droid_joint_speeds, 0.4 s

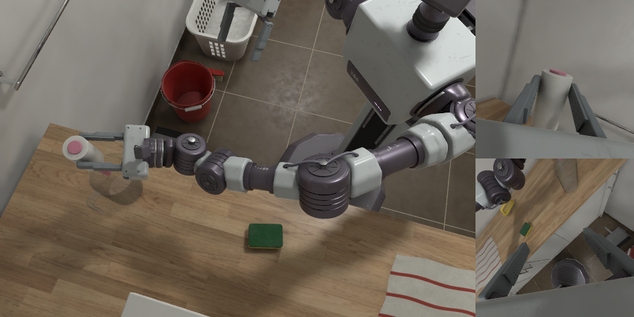R joints 16 136 11 144 -25 16 -16, 395 -216 340, 58 36 -73, 28 -93 -24, 104. L joints 101 1 -123 60 22 -38 -62, 819 -124 371, 88 -42 23, -45 -88 11, 51. Torso joints 751. Camera 669 299 1095, -16 -32 -93, -88 48 -1

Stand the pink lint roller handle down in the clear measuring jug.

[-0.01, 0.00, 0.00, 0.00, 0.00, 0.00, 0.00, 0.00, -0.03, -0.06, 0.01, -0.08, -0.01, 0.02, 0.00, 0.61, 0.000]
